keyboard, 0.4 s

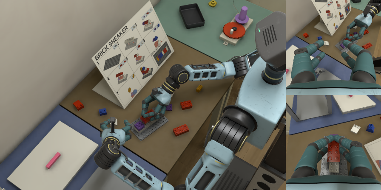R -7 1360 814, -61 59 -53, -64 3 77, 0, tips 19 -5 131, 19 8 131, -19 23 131, -19 -22 131. L -119 1237 690, 8 57 82, 100 -1 -9, 44, tips 19 30 131, 19 -30 131, -19 -31 131, -19 30 131. Base. Camera 1446, -2 83 56, 100 2 0

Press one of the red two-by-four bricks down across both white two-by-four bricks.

R> f19 i1 e1 j1
